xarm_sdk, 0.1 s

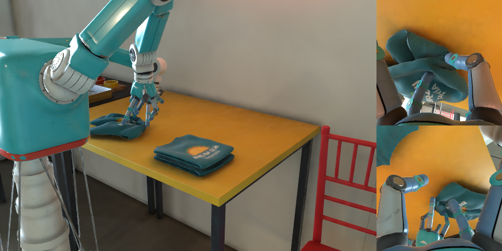R 310 -217 125, 8 16 -98, -16 98 15, 45, tips 0 -29 123, 96 0 108, 0 30 123, -96 0 108. L 432 -55 37, -26 15 -96, 84 -46 -30, 28, tips 0 20 123, 96 0 108, 0 -21 123, -94 0 110. Base. Camera -440 -1147 534, 67 65 -36, 69 -72 -1
right.set_servo_cartesian([310.3, -216.7, 124.6, 171.5, 6.2, -171.4])
right.set_gripper_position(307)
right.move_thumb(0.0, -29.3, 122.8)
right.move_index(96.3, 0.0, 108.5)
right.move_middle(0.0, 29.6, 122.9)
right.move_ring(-96.4, 0.0, 108.4)
left.set_servo_cartesian([431.6, -54.5, 36.5, -162.8, -0.2, 60.9])
left.set_gripper_position(189)
left.move_thumb(0.0, 20.3, 123.2)
left.move_index(96.2, 0.0, 108.3)
left.move_middle(0.0, -21.0, 122.9)
left.move_ring(-94.4, 0.0, 110.2)
base.move(0.0, 0.0, 0.0)

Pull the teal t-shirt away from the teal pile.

right.set_servo_cartesian([310.2, -216.8, 124.6, 171.5, 6.2, -171.4])
right.set_gripper_position(309)
right.move_thumb(0.0, -30.1, 122.5)
right.move_index(96.7, 0.0, 108.2)
right.move_middle(0.0, 29.5, 123.0)
right.move_ring(-96.5, 0.0, 108.3)
left.set_servo_cartesian([430.3, -53.7, 36.1, -162.8, -0.2, 60.9])
left.set_gripper_position(126)
left.move_thumb(0.0, 15.4, 121.2)
left.move_index(93.2, 0.0, 111.3)
left.move_middle(0.0, -13.1, 119.9)
left.move_ring(-94.4, 0.0, 109.2)
